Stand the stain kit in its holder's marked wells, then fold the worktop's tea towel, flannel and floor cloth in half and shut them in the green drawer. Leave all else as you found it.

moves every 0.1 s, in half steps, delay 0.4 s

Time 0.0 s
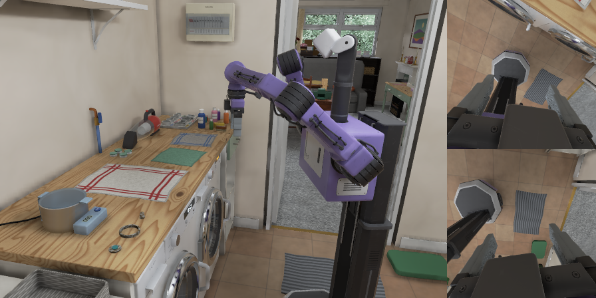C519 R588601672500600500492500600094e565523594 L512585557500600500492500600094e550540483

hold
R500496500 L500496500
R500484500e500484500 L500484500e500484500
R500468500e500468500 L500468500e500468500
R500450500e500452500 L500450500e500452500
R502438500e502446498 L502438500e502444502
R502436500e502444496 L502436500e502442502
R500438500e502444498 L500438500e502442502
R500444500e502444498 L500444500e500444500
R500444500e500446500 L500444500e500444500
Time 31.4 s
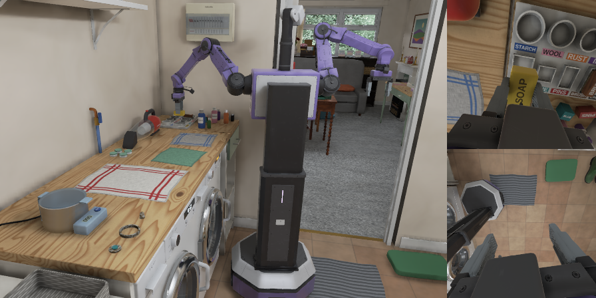C519 R706572696500600500600500500094e631493725 L427624780500600500521500598042e478516740

hold
hold
hold
L500500500
L500502500
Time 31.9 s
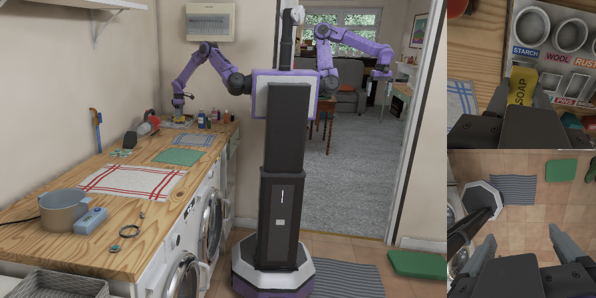C519 R706572696500600500600500500094e631493725 L427629780500600500521500598042e477518741

L500504500
L502508500
L502510500
L502512500
L502512500
L502512500
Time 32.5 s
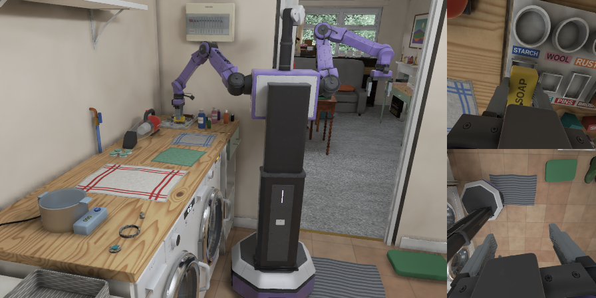C519 R706572696500600500600500500094e631493725 L427630780500600500521500598042e477519742

L502512500
L500512500
L500512500
L500512500
L500510500
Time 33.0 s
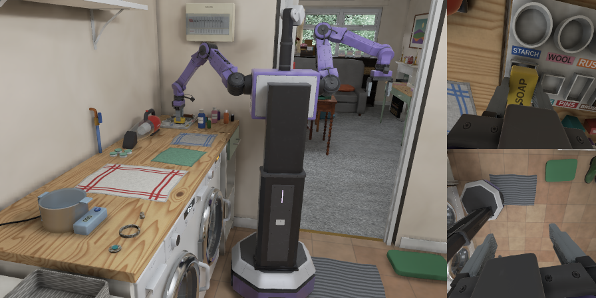C519 R706572696500600500600500500094e631493725 L427633780500600500521500598042e476520742

L500510500
L500510500
L500510500
L500508500
L500506500
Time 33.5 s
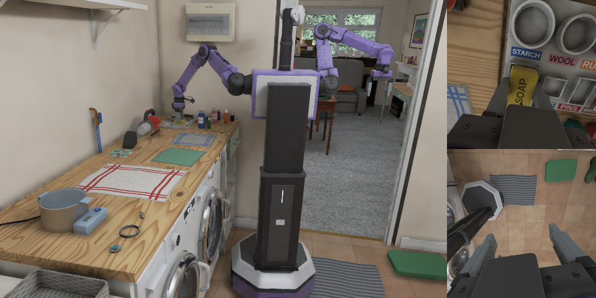C519 R706572696500600500600500500094e631493725 L427635780500600500521500598042e476522743

L500504500
L500498500
hold
hold
hold
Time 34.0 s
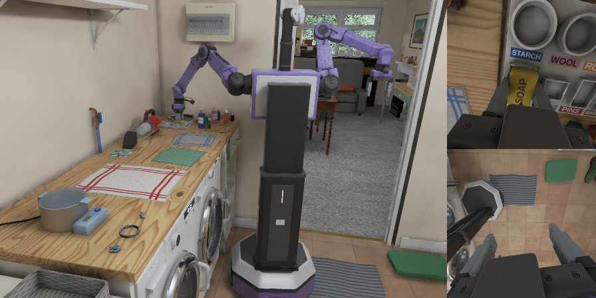C519 R707572696500600500600500500094e631493725 L427637780500600500521500598042e475523743

hold
hold
L502500500500500500515
hold
hold
hold
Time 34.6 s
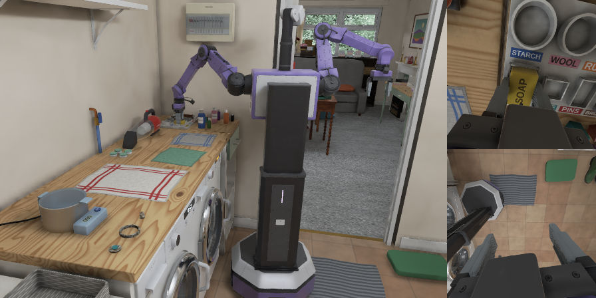C519 R706572696500600500600500500094e631493725 L427637780500600500521500598044e475523743

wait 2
L500480498500500500514
L500458498
L500430498
L502412498
L512404499500504500500
L522406498500508500500
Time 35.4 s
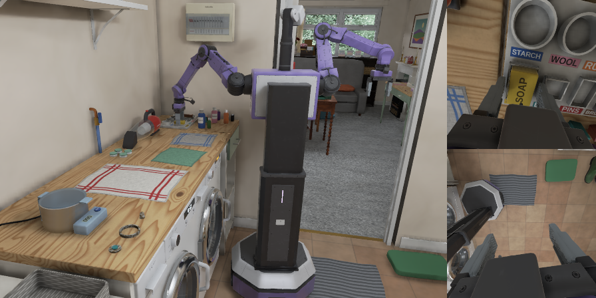C519 R706572696500600500600500500094e631493725 L427635780500600500521500598069e476521743

L528426499500520498500
L528446499500532498500
L530462499498540498500
L532470501498544500500
L536474500500546500500
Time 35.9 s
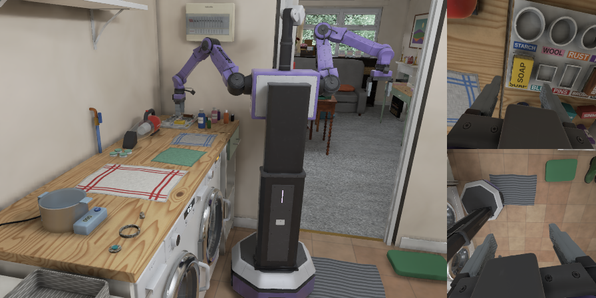C519 R707573696500600500600500500094e631493725 L430616779500600501525499597071e482510737

L538476500500546500500
L542476498500544500500
L542478498500544500500
L542480500500544500500
L542484500500544500500
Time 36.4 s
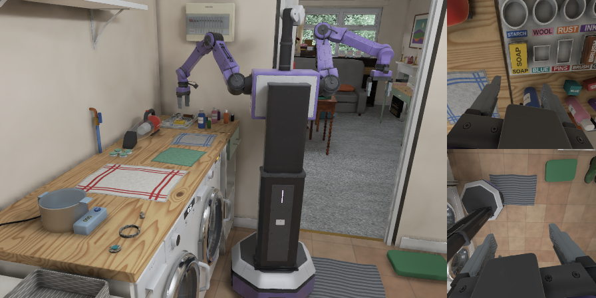C519 R706572696500600500600500500094e631493725 L437609779500600500554500584071e485504732

L542488500498544500500
L542492500498544500500
L538496500500544500500
L536500500500546498500
L532504499500546498500
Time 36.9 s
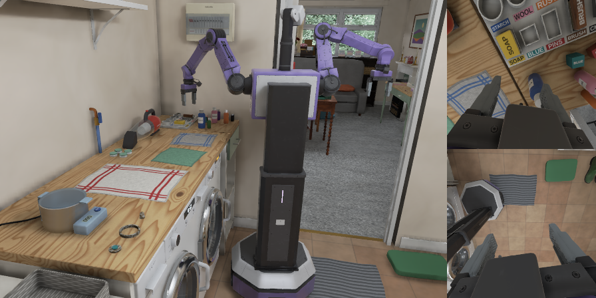C519 R706572696500600500600500500094e631493725 L445605779500600501576500565071e488500726

L532508499500544500500
L532510499500544500500
L534512499500544500500
L534512501500544500500
L532514499500544500500
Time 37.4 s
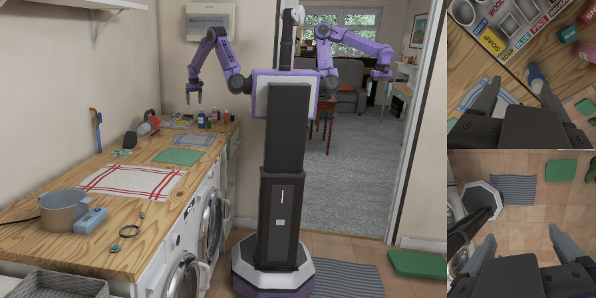C519 R707572696500600500600500500094e631493725 L453605779500600500593500537071e488498723

L528512499500540500500
L524512500500536500500
L520508500500528500500
L516506500500520500500
L510504499500512500500
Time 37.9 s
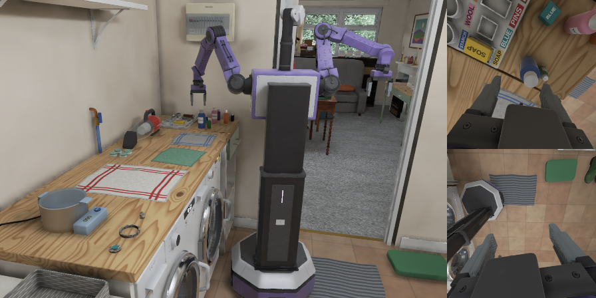C519 R707572696500600500600500500094e631493725 L460608779500600500600500503071e487498721

hold
hold
hold
L500512502
L500528502
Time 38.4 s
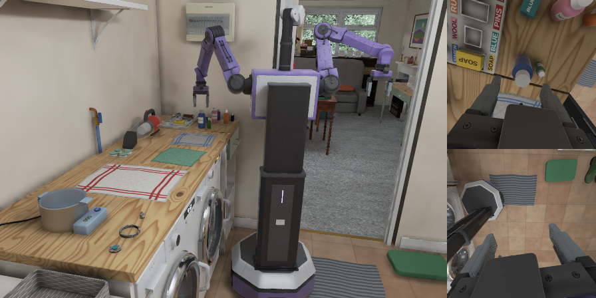C519 R707572696500600500600500500094e631493725 L463609779500600500599500488071e486498721

L500550502
L500568502
L498578500
L498578500
L500564500
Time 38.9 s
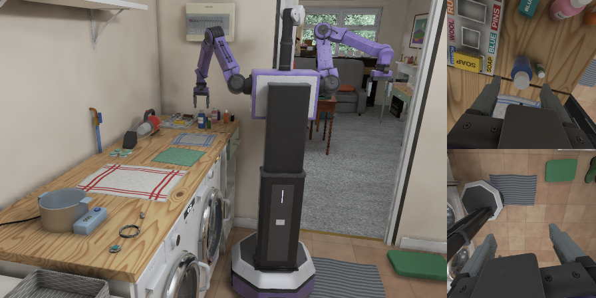C519 R707573696500600500600500500094e631493725 L464615779500600500599500488071e485500723

L500546500
L502524500
hold
L500514498
hold
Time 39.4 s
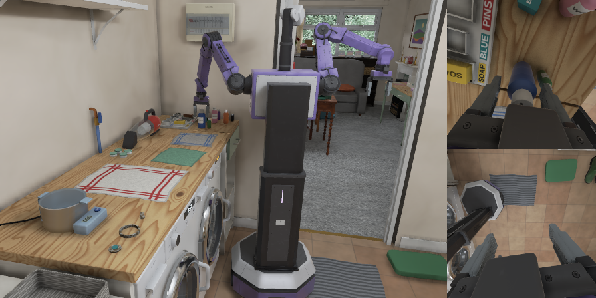C519 R706572696500600500600500500094e631493725 L463627779500600500599500488070e482506731

hold
hold
L500514498
L500514498498500504496
hold
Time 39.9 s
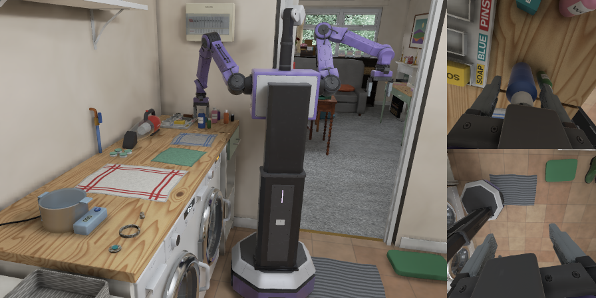C519 R707573696500600500600500500094e631493725 L463627779502600500599498488070e480506731

L498514500498500504496
hold
L496514498500500504496
hold
L496514498500500504496
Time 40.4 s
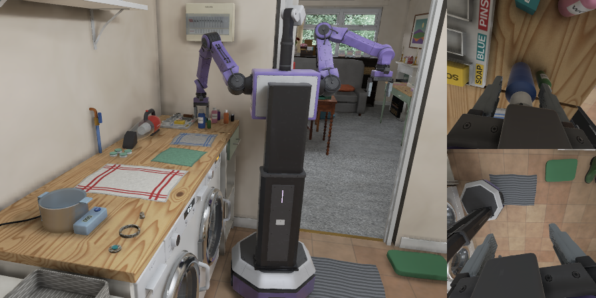C519 R707573696500600500600500500094e631493725 L464627779502600500599498488063e480507731

hold
L496514500498500504496
hold
L496514500498500504496
hold
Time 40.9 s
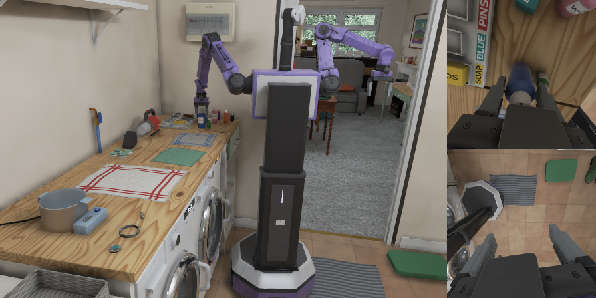C519 R707573695500600500600500500094e631493725 L464627779502600500599498488051e480507731

L496514498500500504496
hold
hold
L496514500498500504496
hold
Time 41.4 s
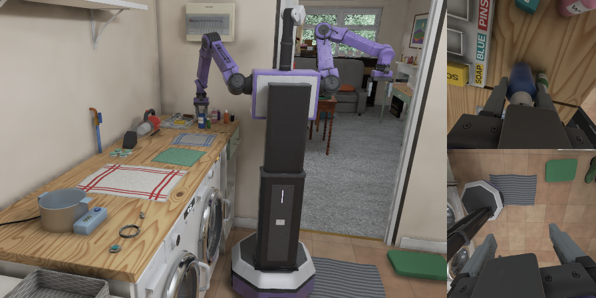C519 R707573696500600500600500500094e631493725 L464627779502600500599498488047e481507731

hold
hold
L498494498
L498474498
L496444500
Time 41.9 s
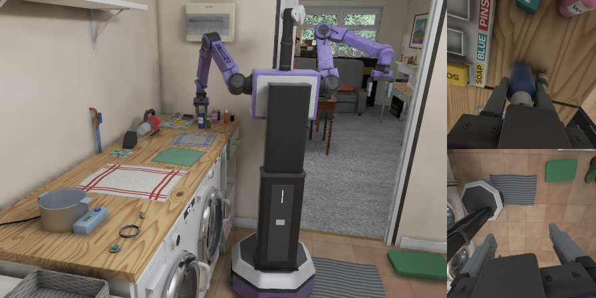C519 R707573696500600500600500500094e631493725 L464627779501600500599498488046e481507731

L492416501500500500500
L472408499
L444418502
L414446504500502500500
L395472510
L385490511500504502500
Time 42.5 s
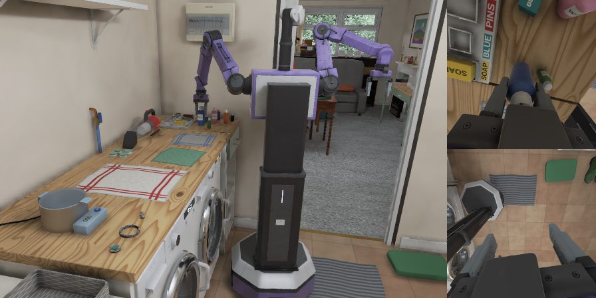C519 R706572696500600500600500500094e631493725 L463618779500600500599500488046e484501725

L382496510
L384498507e442546502
L384496507500502502500
L384496507
L382498508500504502500
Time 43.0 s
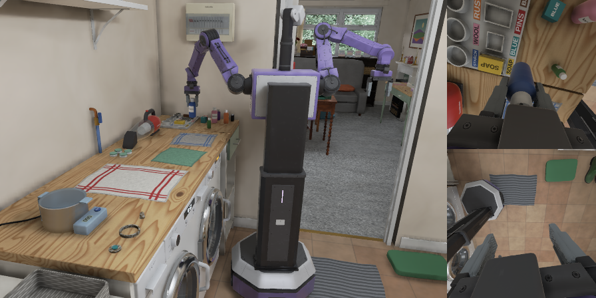C519 R706572696500600500600500500094e631493725 L444609781500600500599500486046e476505722

L382500510
L389504511502504502500
L412520507
L440540504
L468550503
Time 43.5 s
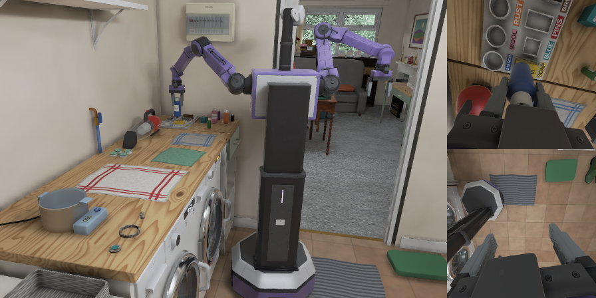C519 R706572696500600500600500500094e632493725 L417609783500600499599500484046e464517724

L488546503
L498530502500500502500
hold
hold
hold
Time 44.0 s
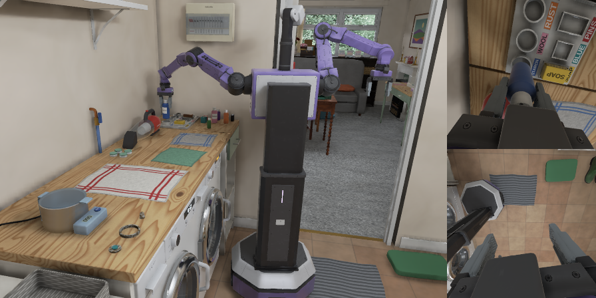C519 R706572696500600500600500500094e631493725 L404615784500600500599500483046e458529728

hold
hold
hold
L504500500
L504502500
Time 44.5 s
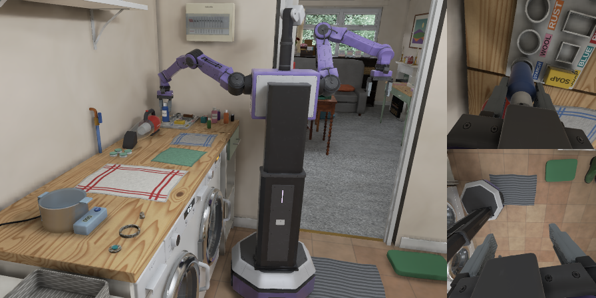C519 R706572696500600500600500500094e631493725 L404618784499600500599501483046e458530728

L504504498
L502508500
L502510500
L502512500
L500512500
L500512498
L500510500
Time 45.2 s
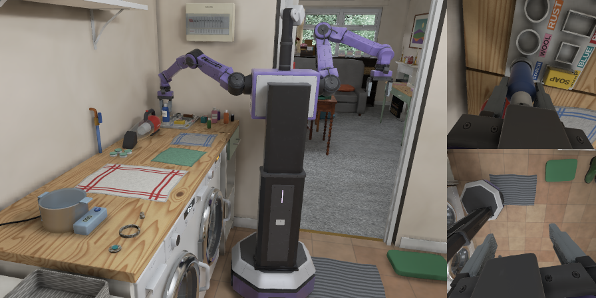C519 R706572696500600500600500500094e631493725 L405619784499600500599501483046e458530729

L500510500
L500510500
L502508500
L502506500
hold
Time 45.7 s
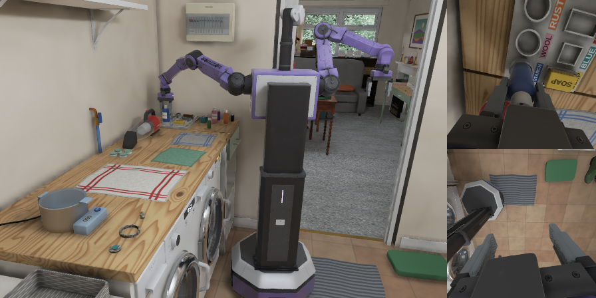C519 R706572696500600500600500500094e631493725 L405622784499600500599501483046e458532729

L500498500500500500500
hold
hold
hold
hold
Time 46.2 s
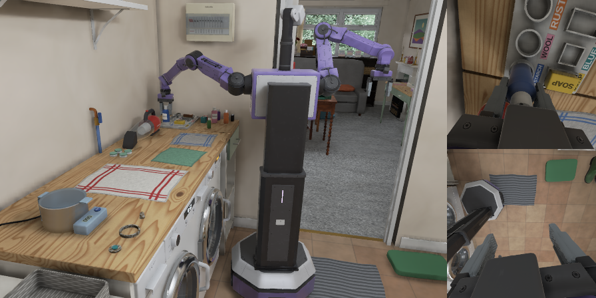C519 R707573696500600500600500500094e631493725 L405623784498600500599502483046e458532729

hold
L502498500500500500518
L502500500
hold
hold
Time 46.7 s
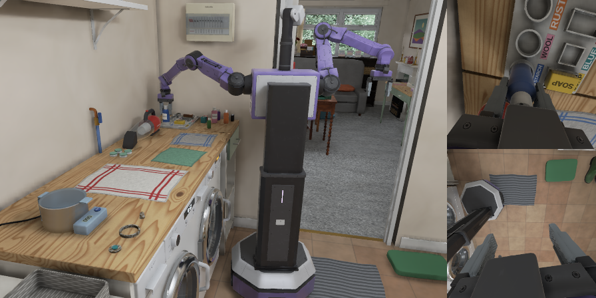C519 R706572696500600500600500500094e631493725 L405623784499600500599501483046e458532729

hold
hold
hold
L500480500
L500458500
